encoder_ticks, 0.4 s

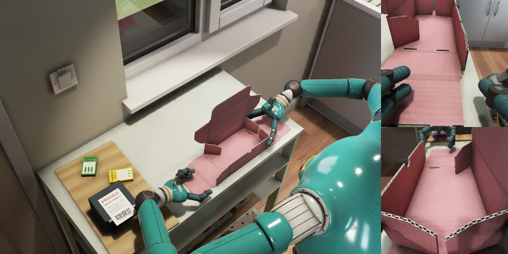R joints 55 65 -44 101 135 -49 10, 461 -89 48, -3 93 -37, 100 3 -1, 126, tips 0 -77 144, 12 72 147, -12 71 148. L joints 39 78 -32 97 146 -63 -6, 427 225 38, -4 -92 -39, -100 4 1, 80, tips 0 49 146, 12 -48 147, -12 -47 147. Torso joints 410. Base. Camera -142 800 1242, 49 -45 -75, -66 -75 2
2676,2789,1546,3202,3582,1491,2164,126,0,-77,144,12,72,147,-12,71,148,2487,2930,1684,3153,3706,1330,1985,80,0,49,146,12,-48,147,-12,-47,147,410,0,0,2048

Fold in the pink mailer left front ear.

2673,2786,1545,3201,3580,1492,2159,116,0,-51,152,12,52,152,-12,53,153,2509,2889,1663,3218,3656,1407,2048,80,0,49,145,12,-48,147,-12,-48,147,410,0,0,2048
